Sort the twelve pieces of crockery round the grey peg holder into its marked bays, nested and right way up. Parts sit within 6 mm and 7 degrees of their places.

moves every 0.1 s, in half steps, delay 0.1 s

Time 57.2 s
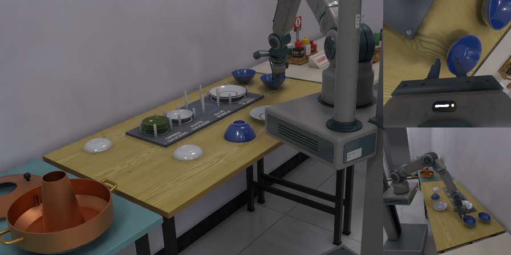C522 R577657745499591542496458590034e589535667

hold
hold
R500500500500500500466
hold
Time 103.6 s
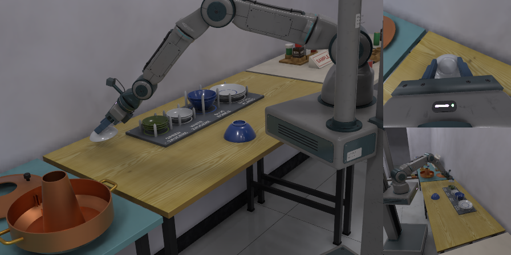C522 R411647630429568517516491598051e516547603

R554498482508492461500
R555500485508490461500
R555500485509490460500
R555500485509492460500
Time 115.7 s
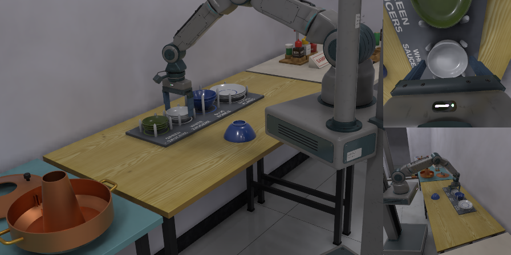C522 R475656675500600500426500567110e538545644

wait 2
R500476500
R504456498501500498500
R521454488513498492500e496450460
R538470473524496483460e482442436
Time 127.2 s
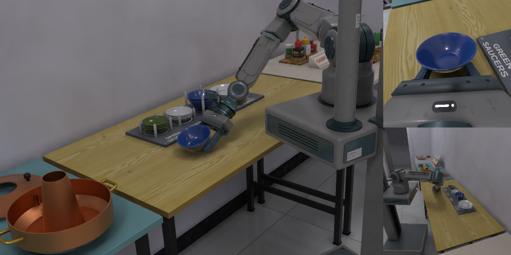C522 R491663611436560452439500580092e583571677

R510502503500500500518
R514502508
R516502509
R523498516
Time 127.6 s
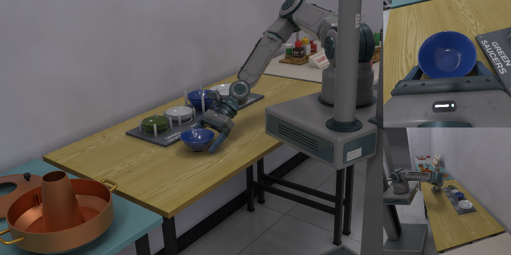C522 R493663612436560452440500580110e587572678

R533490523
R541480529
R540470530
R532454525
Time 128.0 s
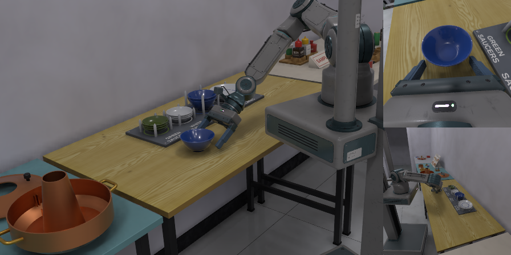C522 R500660618436560452440500580110e600571679

R520442517
R511446508
R507460505
R503478502
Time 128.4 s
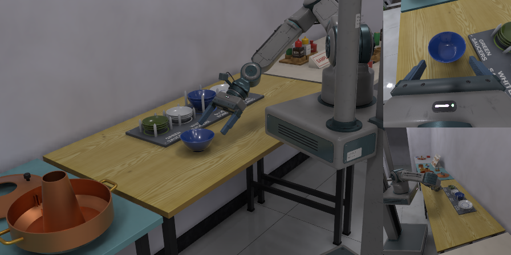C522 R504649620436560452439499580110e608565678

hold
hold
hold
R500502493510498497460
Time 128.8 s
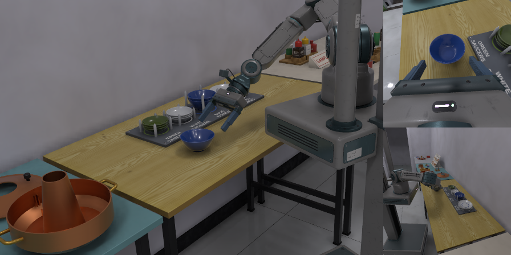C522 R504648621436560452439499579110e608564678

R500502486522494493460
R501502478530492489460
R502502477532492489460
R502500480534492490465
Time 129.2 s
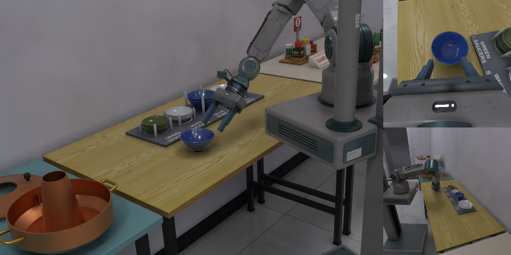C522 R504649617443572461435489575041e586539668

R502498480537492489500
R502498480537494489500
R501498478537494489500
R502500480535492488500
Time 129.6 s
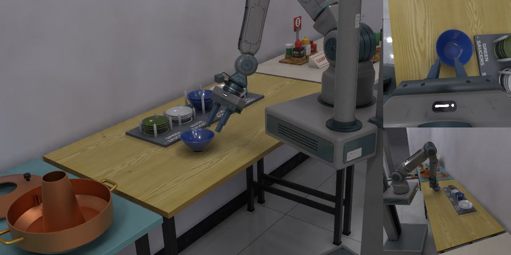C522 R505649612450584479430475567034e560517641

R502500480535492488500
R502498480535492488500
R502498480537492489500
R503498478537492489500
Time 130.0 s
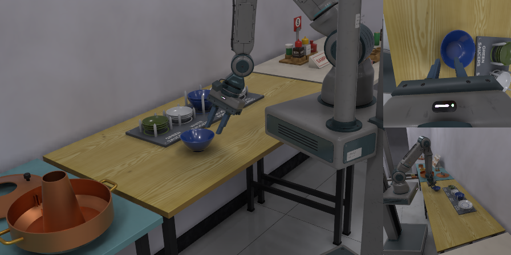C522 R505649609457590499425465556034e546509612

R503498478535492488500
R502496480532494489500
R502498484526496491500
R501500491513496495500
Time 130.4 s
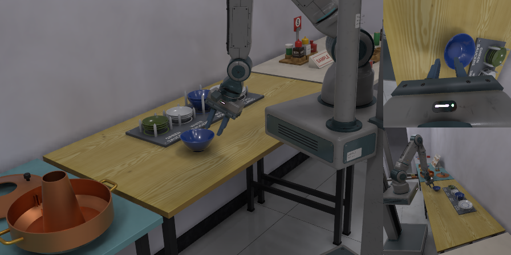C522 R505648605463591517420459543034e541508585

hold
R500502503501500498500
hold
hold
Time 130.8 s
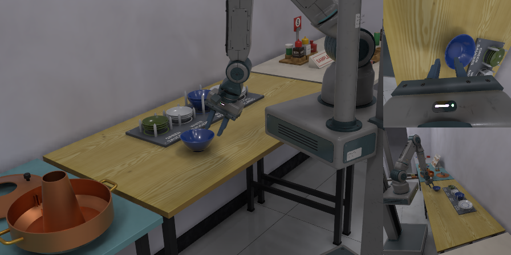C522 R505648605464591519419459542034e541508582

R503500500
hold
R500508500
R500522503500500503500
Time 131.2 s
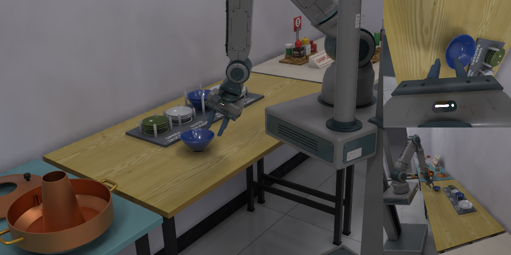C522 R506648605464591519419459542034e540509582

R498532506
R494536508502500501500
R490530507
R491524506
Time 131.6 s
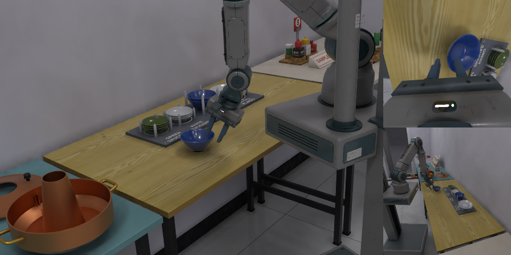C522 R504655606463591520419458541034e534515583

R495516504
hold
hold
R500498500500500500466
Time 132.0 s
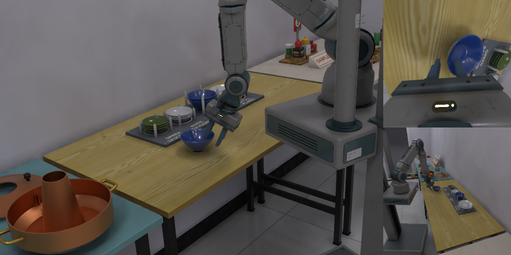C522 R504657606463591520419458541034e532517584

hold
hold
R501502498500500500500
R501500498
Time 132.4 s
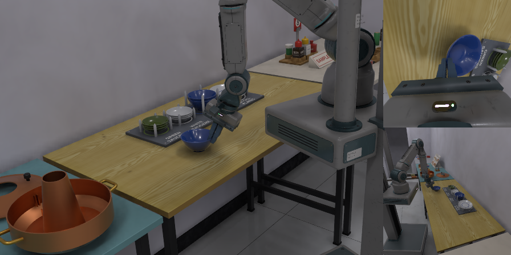C522 R503657607462590520420457541004e532517583

R501480498
R501458498
R502446501
R502448501
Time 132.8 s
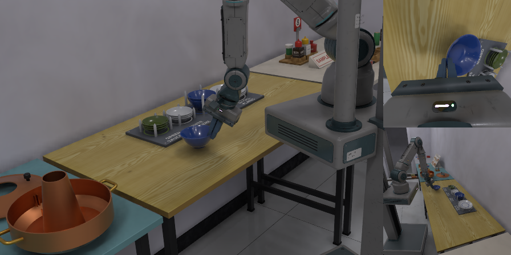C522 R504650606463591520419458541004e538511583

R499468502
R500486500
R500498500
hold
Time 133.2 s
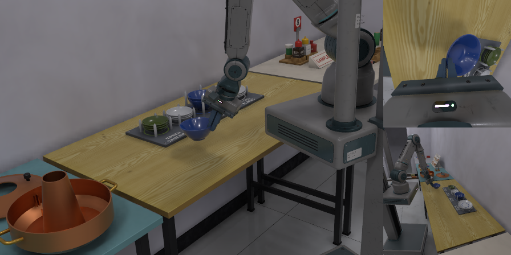C522 R504646606463591520419458541004e542507582

R499496502
R500476507
R502454518499502502500
R503438548499504502500
R502438580498508499500
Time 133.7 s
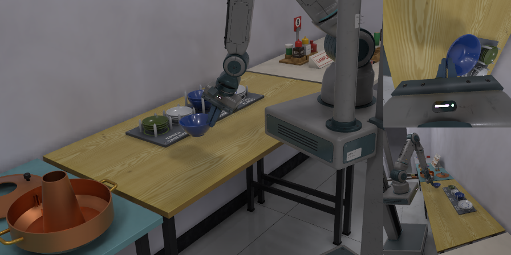C522 R504640609462591520420458542004e549502585

R502450604500510497500
R504466613498510499500
R505480618498510499500
R505486621498510499500
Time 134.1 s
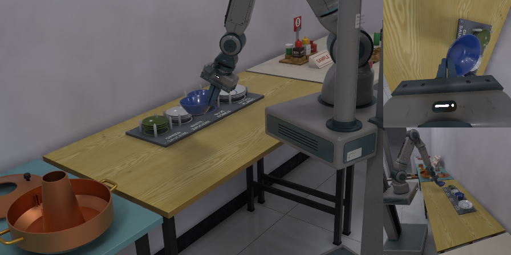C522 R504631630465592521422460548004e558498601

R506490619498512499500
R505492618500512500500
R503494620500512500500
R503494620500510497500
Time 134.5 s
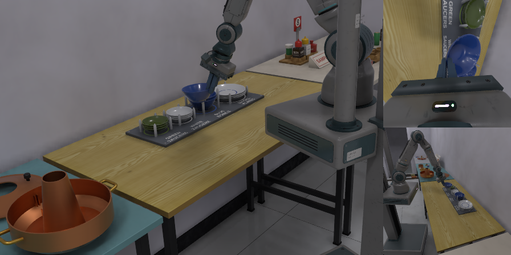C522 R505629656468592523426461555004e562501618

R506494619500510497500e514526566
R505494618498510499500e511528561
R505500611498510499500e504532559
R504510601500510500500e500536556
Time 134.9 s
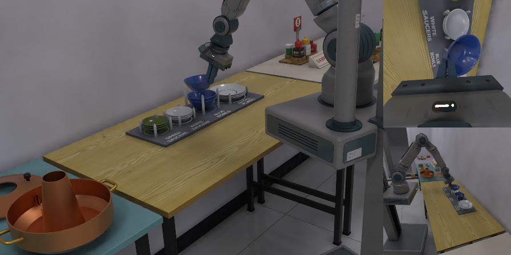C522 R506628681472593523429464561004e565507632

R504538564
R502562526
R499566502
R498556499
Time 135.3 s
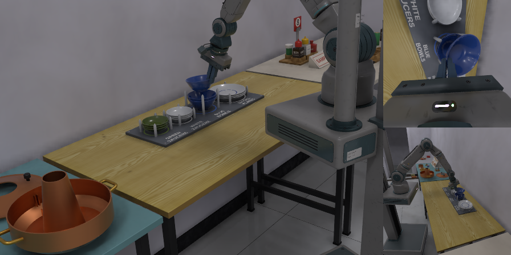C522 R506637692473593524431464563004e562515640

R501542498
R501530498500500500500
R501514498
hold
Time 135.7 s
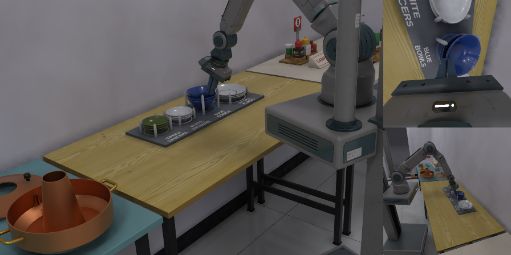C522 R506645692473593524432464563004e559519643

R498500499
hold
R498500499500500500510
hold
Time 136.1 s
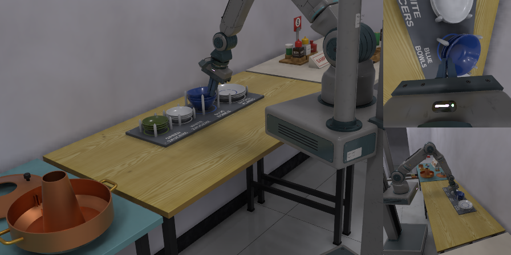C522 R506646692473593524432464563004e559520643

R499500502
hold
hold
hold
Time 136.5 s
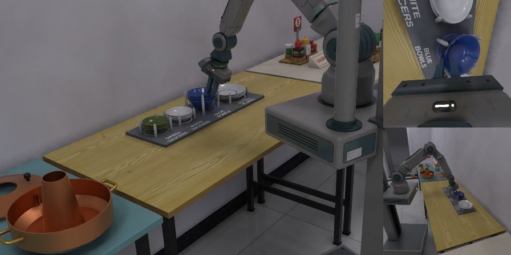C522 R506646692473593524431464563014e559520643

R503484495
R509466491
R519446484498500499500
R528436474496500495540
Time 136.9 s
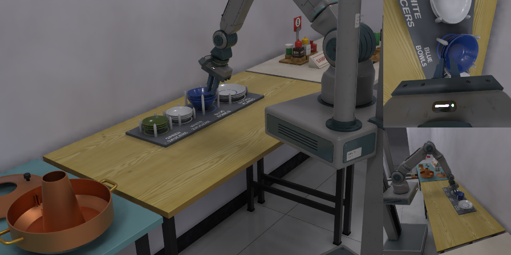C522 R507641691473593524431464563014e562515640

R546436459491500491540
R562444443489500487540
R571450438488500486540
R567454437488500486540
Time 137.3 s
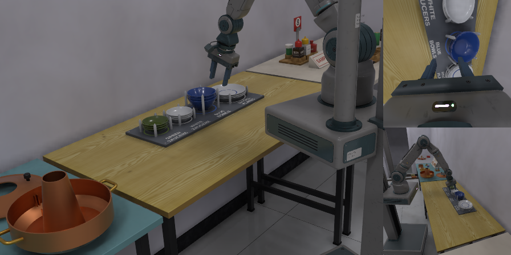C522 R518629681480596519429472565082e571503631

R555464450490500490516
R538474463493500493500
R520488482
hold
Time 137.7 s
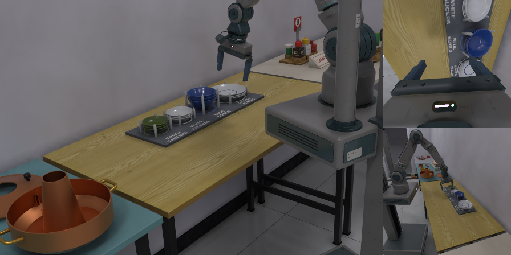C522 R528621672486598513428481567110e577497624

R500500500498500499500
R500500500
hold
hold
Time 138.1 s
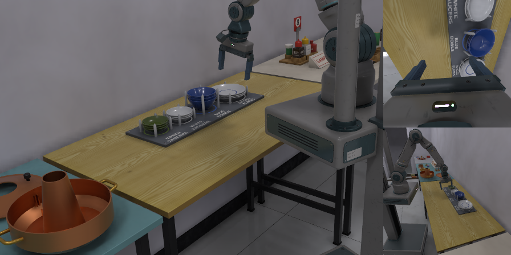C522 R528621672487598512428482567110e577498624

hold
hold
hold
hold
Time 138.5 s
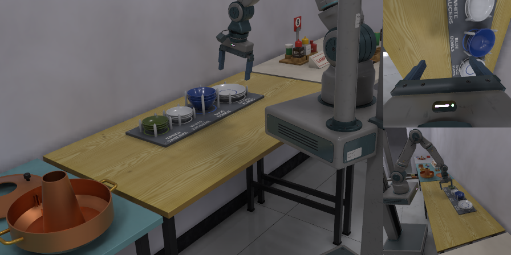C522 R528621672487598512428482567110e577498624

hold
hold
hold
hold
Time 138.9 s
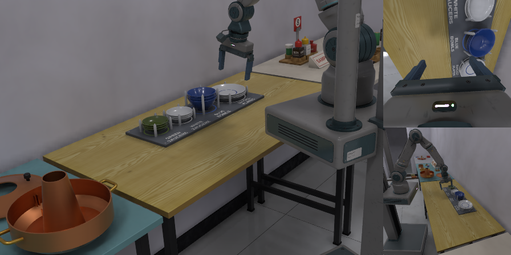C522 R528621672487598512428482567110e577498624

done
